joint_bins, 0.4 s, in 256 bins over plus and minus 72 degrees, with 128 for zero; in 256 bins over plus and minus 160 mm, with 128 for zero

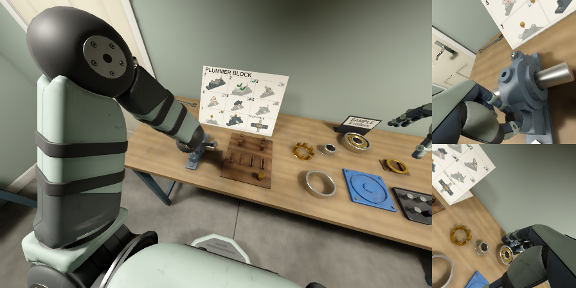R joints 169 58 47 103 80 -19 -52, 448 -357 344, 0 0 -100, 100 0 0, 81, tips 13 -10 103, 18 89 104, 3 90 105, -11 90 102. L joints 144 1 21 129 40 9 46, 454 210 88, -1 -1 -100, -81 -58 1, 5, tips 14 -27 104, 13 -51 105, 5 -37 60, -8 -34 54. Torso joints 721. Base. Head 14 52. Camera 127 16 598, 60 15 -79, 25 -97 0

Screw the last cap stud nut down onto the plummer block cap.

128 128 128 127 128 128 127 255 128 128 128 128 128 128 128 128 128 128 128 128 136 149 97 132 67 141 24 0 128 128 128 128 129 128 128 128 125 128 128 127 127 128 128 128 128 128
